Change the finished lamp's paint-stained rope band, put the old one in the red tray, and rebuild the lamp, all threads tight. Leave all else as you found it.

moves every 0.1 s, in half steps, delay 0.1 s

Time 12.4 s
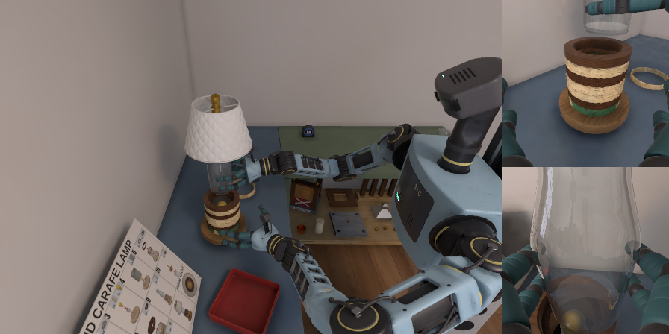C534 R470644452401514491491500600077t518454631i519547632m481547632r481454632e587667490 L489667418433517573574500568112t519580623i519421623m481421623r481579623e540623311

R518504641500516500500e549478562
R521514643500516500500e553478556
R520520641500518502500e554480548
R522526641500518502500
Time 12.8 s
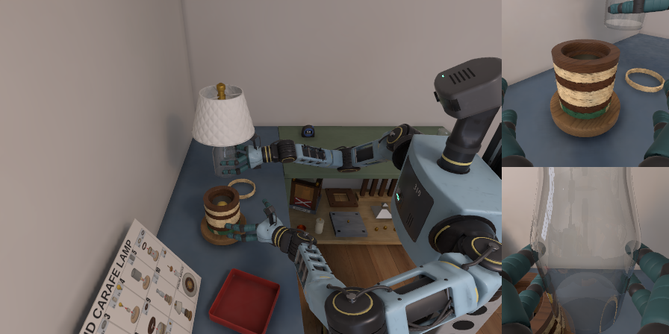C534 R473646478401514500500500600077t518454631i519547632m481547632r481454632e598663502 L491666421433518572573500568112t519580623i519421623m481421623r481579623e539622314

R522534639502518500500
R524538637502518500500
R524544635502518500500
R526548633500518500500
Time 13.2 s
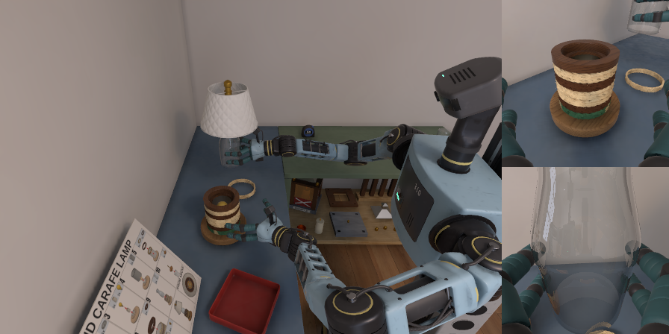C534 R476652501401514509509500600077t518454631i519547632m481547632r481454632e606660507 L492666421433518572573500568112t519580623i519421623m481421623r481579623e539622314

R526554631500518500500e529494513
R528560629500518500500e522496509
R528566625502518500500e516500503
R530572621502518500500
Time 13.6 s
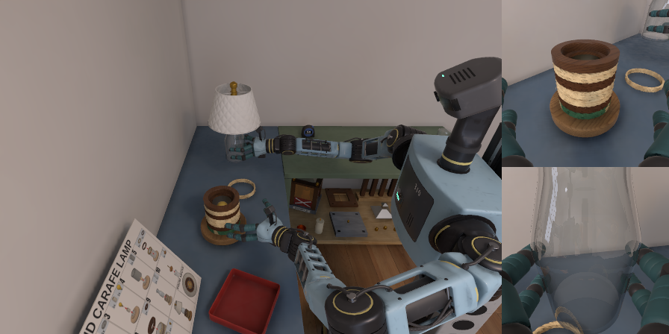C534 R479660520402514517517501598077t518454631i519547632m481547632r481454632e610660508 L492666421433518572573500568112t519580623i519421623m481421623r481579623e539622314

R529580613502518500500
R529584605500516500500
R524582581500514500500
R521572557500510498500
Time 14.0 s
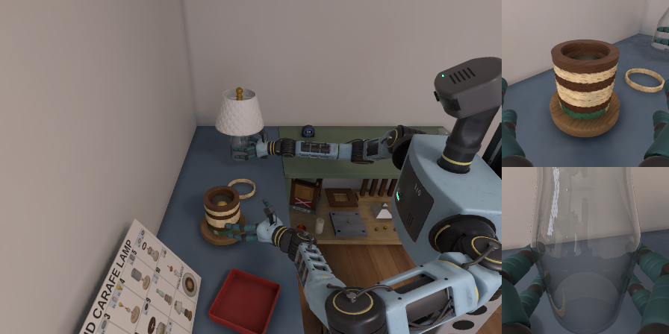C534 R484675542405513527527500596077t518454631i519547632m481547632r481454632e610661507 L492666421433518572573500568112t519580623i519421623m481421623r481579623e539622313

R513548529
hold
hold
hold
